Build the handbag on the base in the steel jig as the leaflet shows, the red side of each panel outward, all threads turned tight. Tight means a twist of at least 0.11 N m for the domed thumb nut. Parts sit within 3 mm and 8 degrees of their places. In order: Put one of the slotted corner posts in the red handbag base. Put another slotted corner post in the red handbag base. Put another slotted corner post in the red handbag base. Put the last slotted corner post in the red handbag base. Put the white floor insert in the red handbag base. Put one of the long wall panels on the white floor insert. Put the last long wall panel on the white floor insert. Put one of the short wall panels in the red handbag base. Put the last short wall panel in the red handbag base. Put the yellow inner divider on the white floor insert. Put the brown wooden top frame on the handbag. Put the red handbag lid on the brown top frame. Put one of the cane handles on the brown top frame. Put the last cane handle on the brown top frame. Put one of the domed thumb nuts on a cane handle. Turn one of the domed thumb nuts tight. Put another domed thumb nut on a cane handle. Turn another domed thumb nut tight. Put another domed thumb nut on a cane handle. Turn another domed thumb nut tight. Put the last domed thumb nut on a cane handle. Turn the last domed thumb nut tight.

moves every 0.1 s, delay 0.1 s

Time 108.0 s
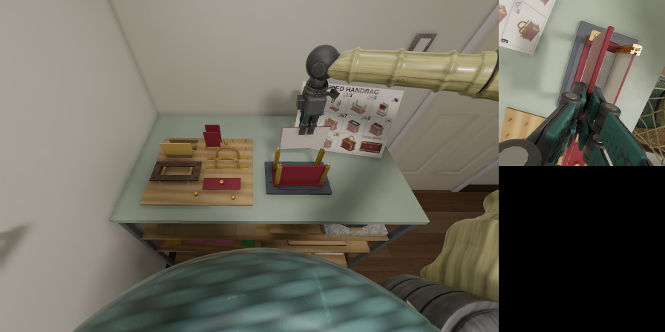C551 R552623390502600502502501400004e653552328 E490551

R499501500
hold
hold
hold
R500500500499500500500
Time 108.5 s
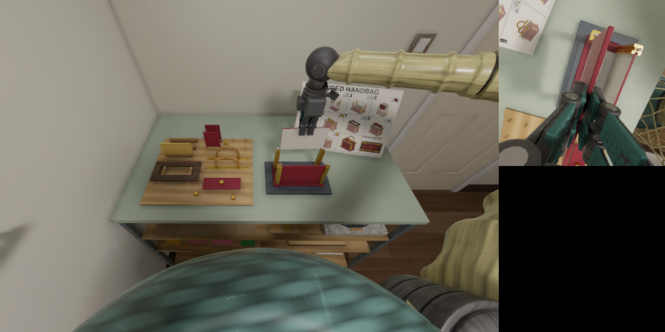C551 R552623390502600502502502400004e653552328 E490551

R500501501
R499503501499500500500
R499503500e499504502
R499503500e499505502
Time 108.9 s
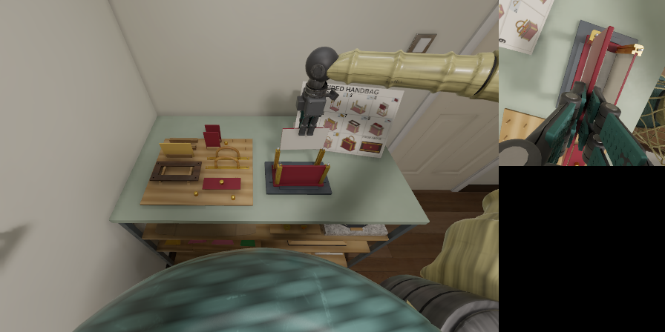C551 R552624390502600500502500400004e653553329 E490551

R500504500
R499503500
R497501499
R498501499
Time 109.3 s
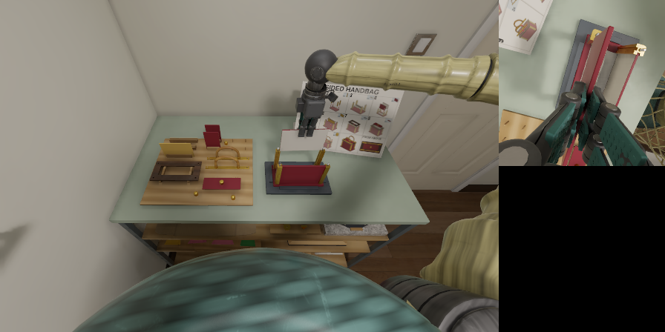C551 R552626390502600500502500400004e653554329 E490551

R501502500499500502500
R502503500499500503500
R502503499
hold
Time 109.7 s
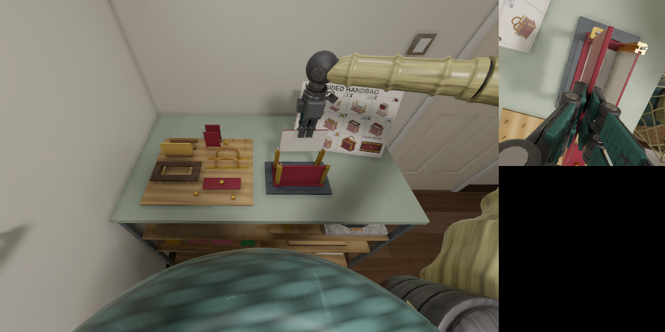C551 R552627390500600499502499400004e654555329 E490551

hold
hold
hold
R500509500
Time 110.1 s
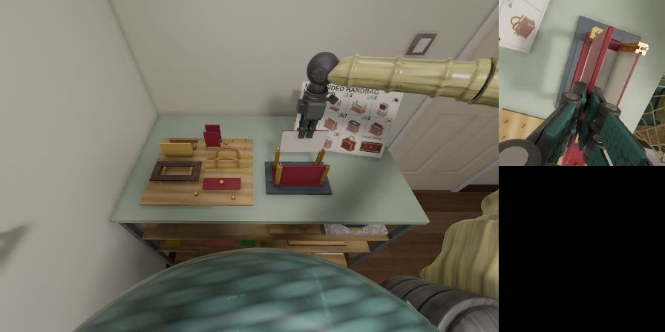C551 R552627390500600499502499400004e654555328 E490551

R500518500
R499525500
R499529500
R499531500
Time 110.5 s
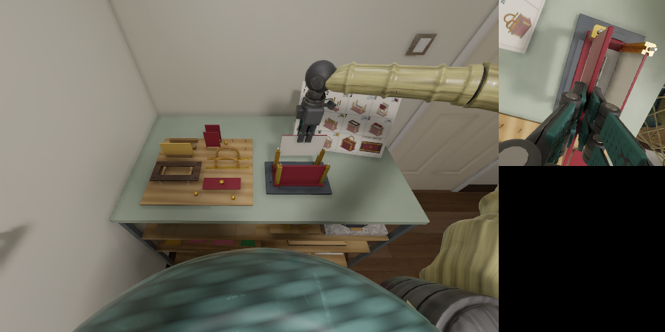C551 R552634390500600499502499400004e654557329 E490551

R500530499501501501500
R500527500
R500524499e499511503
R499517499e500509502
